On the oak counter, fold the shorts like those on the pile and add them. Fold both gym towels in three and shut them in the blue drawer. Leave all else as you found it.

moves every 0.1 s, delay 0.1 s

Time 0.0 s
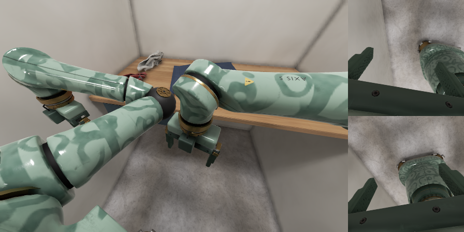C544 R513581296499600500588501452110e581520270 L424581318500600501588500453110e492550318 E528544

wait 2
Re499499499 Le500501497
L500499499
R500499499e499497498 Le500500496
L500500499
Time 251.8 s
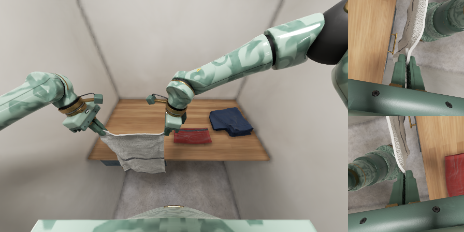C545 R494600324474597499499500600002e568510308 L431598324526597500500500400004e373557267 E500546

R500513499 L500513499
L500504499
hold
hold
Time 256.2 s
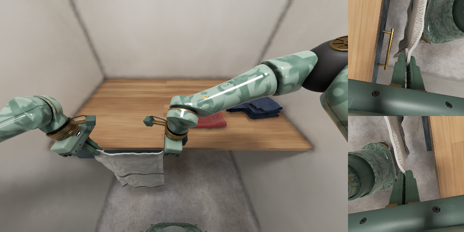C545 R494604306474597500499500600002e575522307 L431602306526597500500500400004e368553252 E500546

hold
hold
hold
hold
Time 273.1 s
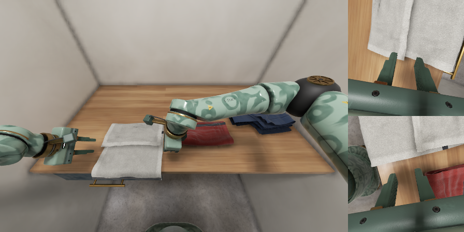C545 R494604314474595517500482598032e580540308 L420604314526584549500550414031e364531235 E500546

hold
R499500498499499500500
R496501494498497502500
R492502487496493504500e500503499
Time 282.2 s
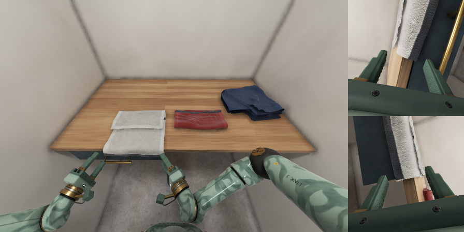C545 R489633312447509584500401511066e575589290 L417630314526510596500599489065e369564240 E500546

hold
R499500500 L500500501
R498501502 L500500503
R497502503 L501501505
R497502504 L502501506
R497502504 L502500506
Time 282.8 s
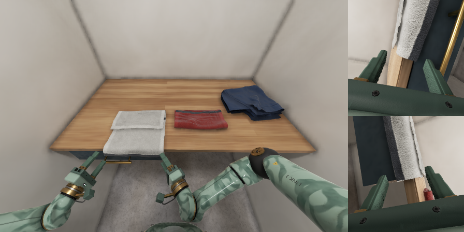C545 R488633313447509584500401511066e574589290 L417631315526510596500599489065e369565240 E500546

R497501504 L501500505
R497501504 L501500505501501500500
R497500504 L502500505
R497500504 L502500505
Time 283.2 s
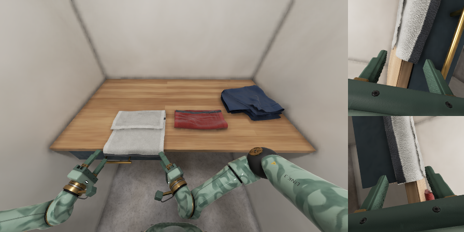C545 R486634315447509584500401511066e572589291 L418631318527510596500600490065e369566241 E500546

R497500505501501500500 L502500505
R497500505 L501500505
R497499504500500500500 L501500505
R497499504 L502499505
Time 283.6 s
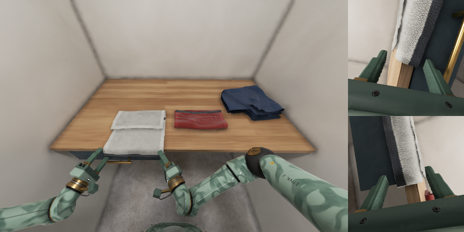C545 R485634317448508585500401510066e571589291 L418631320527510596500600490065e370567242 E500546

R497500505 L502499505
R497500505 L502499504
R497499505 L501499504
R497499505 L501499504
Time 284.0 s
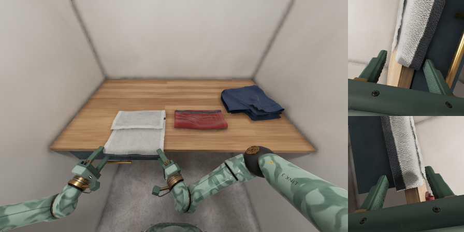C545 R484634319447509585500401510066e570589291 L419631322527509596500600490065e370567242 E500546

R498500505 L501500505
R498500504 L502500504
Le500499505
R499499500e497497503
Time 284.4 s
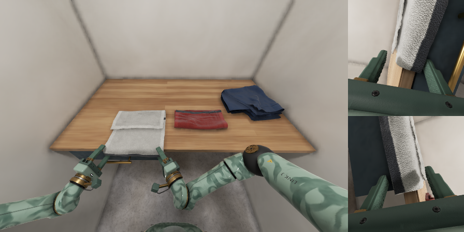C545 R483634322447509585500401510066e569588292 L420631324527509596500600490065e371568244 E500546

hold
L500500500
L500500500
R501499500 L500499500
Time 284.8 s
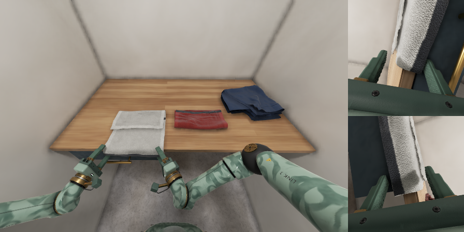C545 R483634321447509585500401510066e568587293 L420631324527510596500600490065e371568244 E500546

R501495500 L500496499499499500500
R501492500 L500494499
R500491499 L500493499
R500492497 L500495499
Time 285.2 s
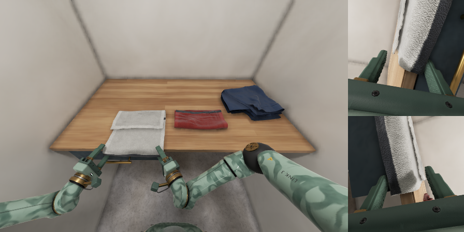C545 R483632321448509585500401510066e569586293 L420629324526510596500599489065e370566244 E500546

R500495498 L500497499
hold
hold
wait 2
R500498498500500500492 L501498499500500501492
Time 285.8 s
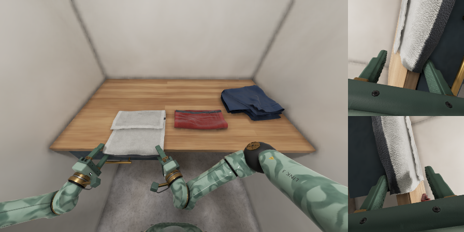C545 R483630321448509585500401510066e570586293 L420628324526510596500599489065e370565244 E500546

R500497498 L501497499
R500497498500500500492 L500498498500500500492
R500498497 L500499497
R500499497500500500492 L500500497500500500492
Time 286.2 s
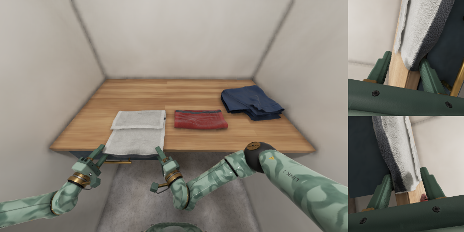C545 R483630320447509585500401510050e570586293 L420628323526511596500599489050e369565243 E500546

R500499497 L500499498
R500499498500500500492 L500499498501500500492
R500500498
R500500499500500500492 L501500499500500500492
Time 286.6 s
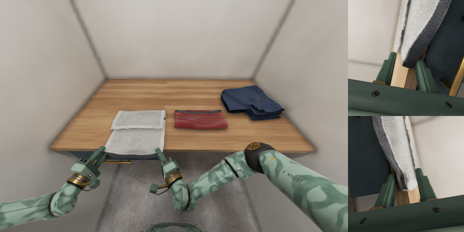C545 R483629319447509585500401511034e570586293 L420627322526510596500599490034e369565243 E500546

hold
R500499500500500500492 L500500499500500500492
hold
R500500500500500500492 L500500500500500500492
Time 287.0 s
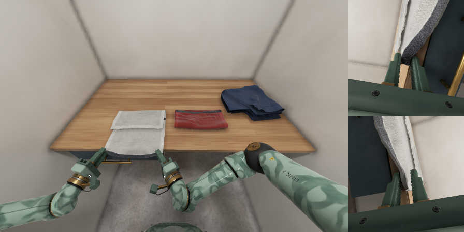C545 R483629319448509585500401511018e570586293 L420628322526510596500599490018e369565243 E500546

hold
R500500499500500500496 L500499500500500500495
hold
R500499500500500500497 L500499500500500500497
